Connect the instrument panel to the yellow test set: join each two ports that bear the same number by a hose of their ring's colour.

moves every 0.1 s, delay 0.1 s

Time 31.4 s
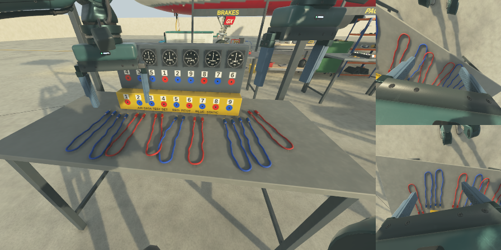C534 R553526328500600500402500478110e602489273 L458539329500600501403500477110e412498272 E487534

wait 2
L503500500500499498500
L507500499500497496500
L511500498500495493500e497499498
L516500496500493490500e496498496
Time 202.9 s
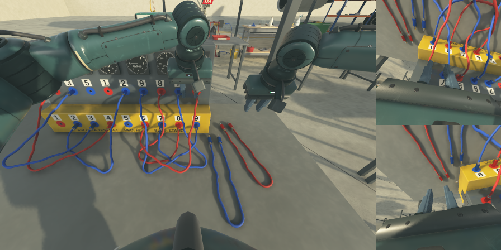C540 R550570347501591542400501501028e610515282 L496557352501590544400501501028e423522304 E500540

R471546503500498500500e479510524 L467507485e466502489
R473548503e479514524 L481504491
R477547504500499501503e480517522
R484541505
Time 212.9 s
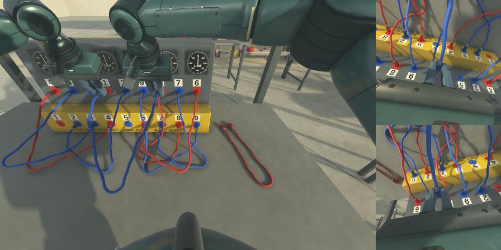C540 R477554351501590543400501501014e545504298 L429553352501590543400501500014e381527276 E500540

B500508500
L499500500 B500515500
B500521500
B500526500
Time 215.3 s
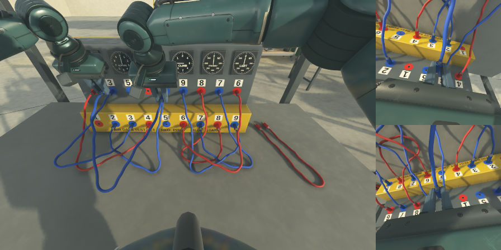C540 R481561347501590543400501501014e551505300 L429555360501591542400501500014e385528281 E500540

R504550505e501520510 L500508531
R501551507e497521509 L500505524
R500550507e494523509 L500503512
R499549507e494526509
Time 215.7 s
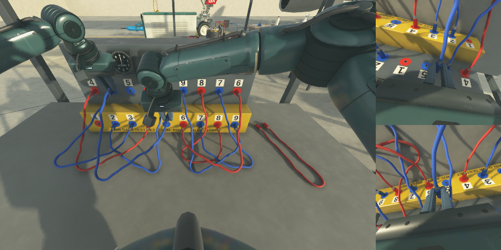C540 R482582350502590543400501501014e551514304 L429557370501591542400501500014e390528287 E500540

R495545507500500501500e490524507 L500500500
R490538507 L500499500
R486528506
R486518505
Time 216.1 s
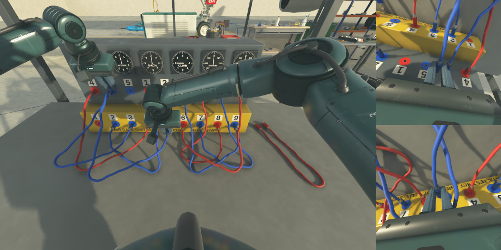C540 R479599353501591542400501501014e545523306 L429557370501590543400501500014e390528287 E500540

R490509502
hold
hold
hold
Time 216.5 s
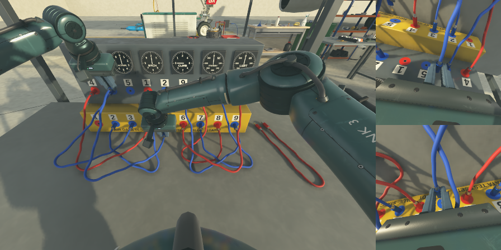C540 R476601353501590543400500501014e543526306 L429557370501590543400501500014e390528287 E500540

hold
hold
hold
hold
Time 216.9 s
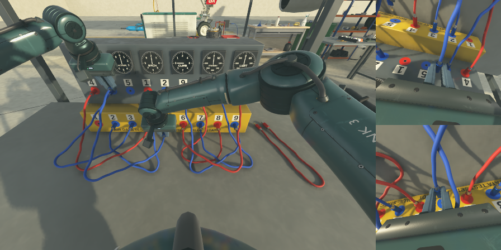C540 R476601353501590543400500501014e543526306 L429557370501590543400501500014e390528287 E500540

hold
hold
hold
R500500506
R500500511
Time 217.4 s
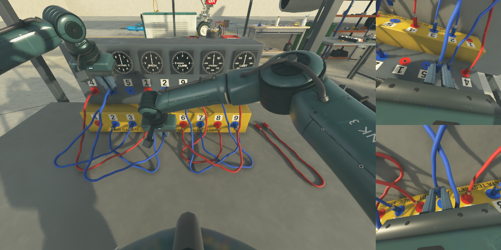C540 R476601354501590543400500501014e543526306 L429557370501590543400501500014e390528287 E500540

R500500513
R500500511
R499499510
R499499508
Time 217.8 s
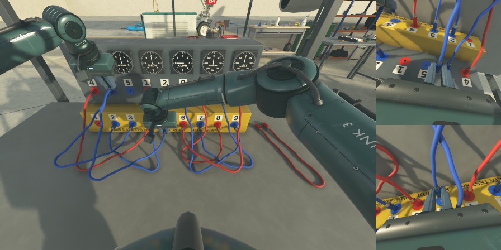C540 R476601359501590543400500501014e541528306 L429557370501590543400501500014e390528287 E500540

R500500506
R500500505
R500500505
R500500505
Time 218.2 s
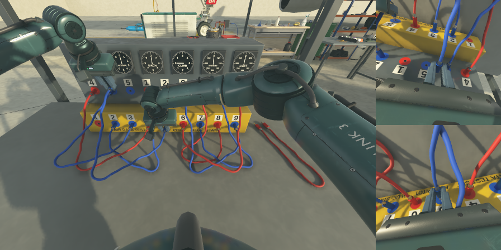C540 R476601361501590543400500501014e541529306 L429557370501590543400501500014e390528287 E500540

R500500506
R500499506
R500500505
hold
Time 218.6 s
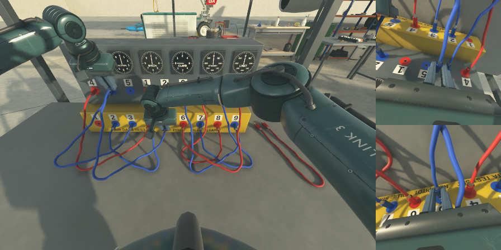C539 R476601362501591542400501501014e540530306 L429557370501590543400501500014e390528287 E500540

hold
R500500508
R500499511
R500499512
R500500513
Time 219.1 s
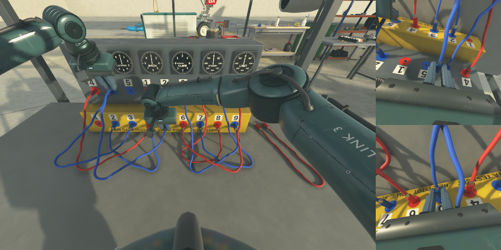C539 R476601364502591541400501502014e539531306 L429557370501590543400501500014e390528287 E500540

R500500514
R500500516
R499500517
R499500516
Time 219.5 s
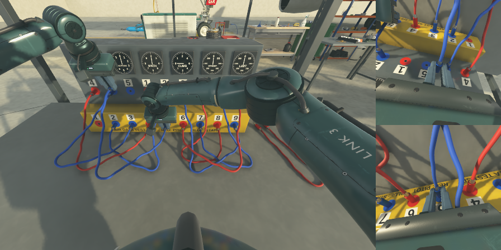C539 R476601365502591540400502502014e538532307 L429557370501590543400501500014e390528287 E500540

R499499517
R499499518
R499499519e496499499
R499499520e498498498
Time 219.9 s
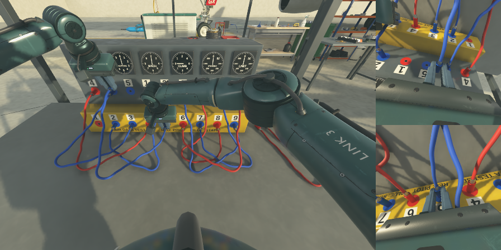C539 R476601366503592539400502502013e536532307 L429557371501590543400501500014e389528288 E500540

Re499500499
hold
hold
R499499514
R499499509
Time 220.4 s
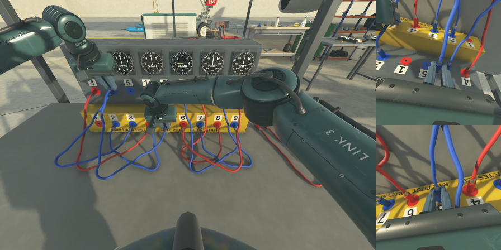C539 R476601366503592539400502501014e536532307 L429556371501590543400501500014e390528288 E500540

R499499504
R500499500504500502514
R499499500503500501500
R499499500
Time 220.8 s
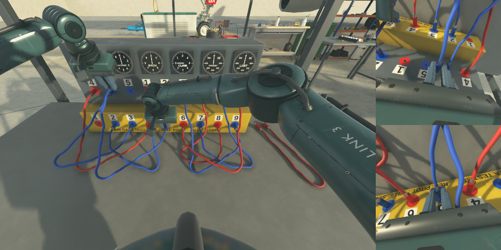C540 R476601365501591542400500502023e539530306 L429557370501590543400501500014e390528287 E500540

hold
hold
hold
hold
R500486498
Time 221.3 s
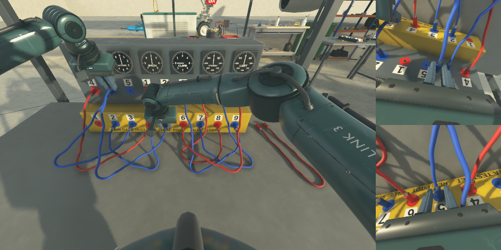C540 R476601365501590543400500501028e539530306 L429557370501590543400501500014e390528287 E500540

R500470495
R500455494
R501449494e505472495 L502500500
R500447493e504471493 L510503502
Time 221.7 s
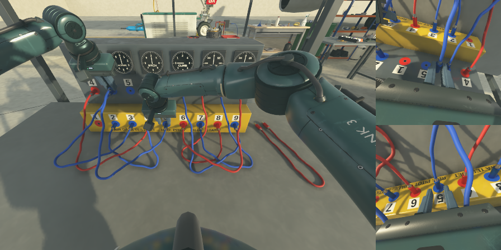C540 R476588363501590543400500501028e542521305 L429557370501590543400501500014e390528287 E500540

R502446493e505471492 L519507504
R509449491e512473492 L521515505
R519455489e522474493 L517522504501500501500
R532468487e537478495 L511525502
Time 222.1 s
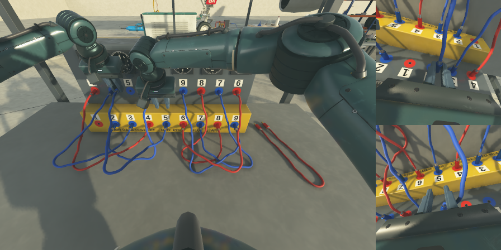C540 R479567359501590543400500501028e547510301 L436561372501590543400500500014e393530290 E500540

R544483487e548483495 L506520501
R552494488499500500500e552488494 L502512500
R553497488e553492491
R553498488e551495489
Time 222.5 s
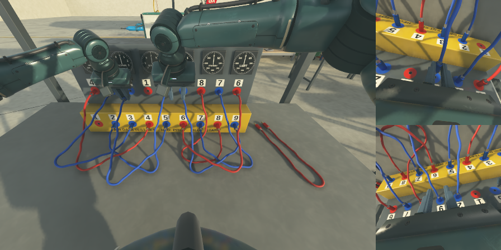C540 R497559354500590543400500501028e568504299 L438569372500590543400500500014e393532290 E500540

R552499487e549498486
R551498488e547500484
R549498489e544502482
R541498491499500500500e536503484
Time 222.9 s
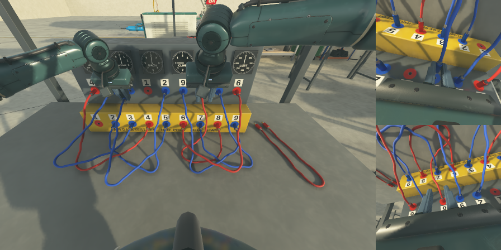C540 R518558349500590543400500501028e588504292 L438569372500590543400500500014e393532290 E500540

R531499492e526503487
R517499496
hold
R500501500
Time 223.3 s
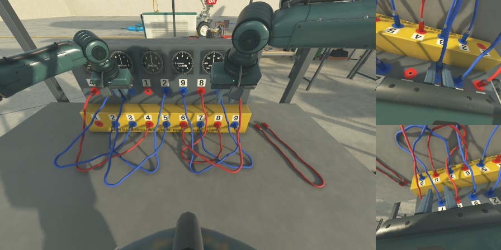C540 R529558347500591542400500501028e596505288 L438569372500590543400500500014e393532290 E500540

hold
hold
hold
L499500504500500499500
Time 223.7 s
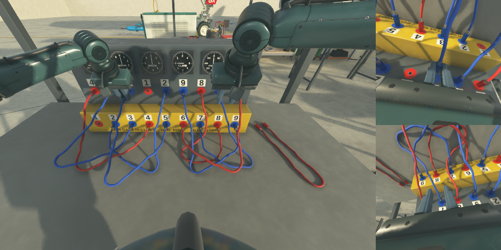C540 R529558346500591542400500501028e596505288 L438569372500590543400500500014e393532290 E500540

L499499509
L500500511
L500500510
L500500509
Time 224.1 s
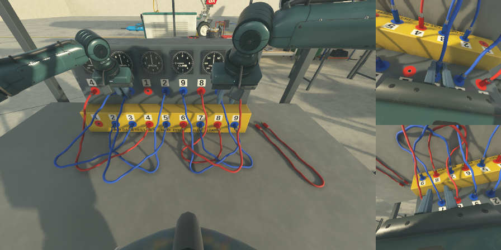C540 R529558346500591542400500501028e596505288 L438569376501590543400501500014e395532292 E500540

L500500508
L500500507
L500500506
L500500505
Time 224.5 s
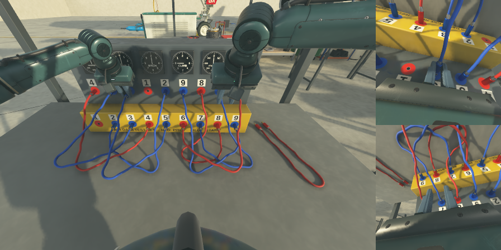C540 R529558346500591542400500501028e596505288 L438568379501590543400501500014e398532294 E500540

L500500505
L500500505
L500500505
hold
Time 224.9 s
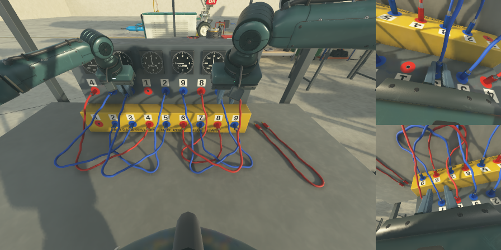C539 R529558347500591542400500501028e596505288 L438568381501590543400501500014e399532295 E500540

hold
hold
L500500507
L500500510
L500500511
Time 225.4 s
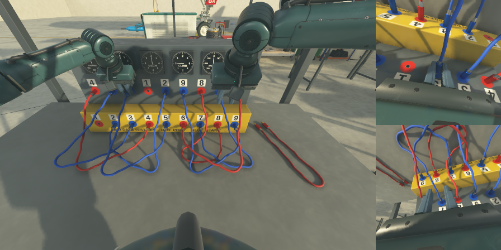C539 R529558347500591542400500501028e596505289 L438568382501591542400501500014e400532296 E500540

R500500501 L500500511
L500501513
L500501515
L500501515
